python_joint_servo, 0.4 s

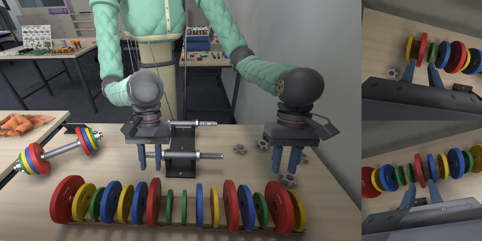R joints 31 6 -17 88 3 -99 33, 900 -171 995, 32 -11 -94, -31 -95 0, 30. L joints 45 13 -29 68 29 -84 3, 1012 163 996, 32 -11 -94, -32 -95 0, 30. Torso joints 910. Base. Camera 1212 -159 1365, -78 19 -59, 26 96 -3
right.servo_j([0.538, 0.107, -0.300, 1.538, 0.052, -1.726, 0.580])
right.gripper.move(0.030)
left.servo_j([0.787, 0.230, -0.507, 1.195, 0.503, -1.468, 0.050])
left.gripper.move(0.030)
torso.move(0.910)
base.move(0.000, 0.000, 0.000)

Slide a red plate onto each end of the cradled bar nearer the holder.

right.servo_j([0.537, 0.105, -0.301, 1.517, 0.050, -1.704, 0.580])
left.servo_j([0.788, 0.224, -0.509, 1.168, 0.500, -1.446, 0.043])
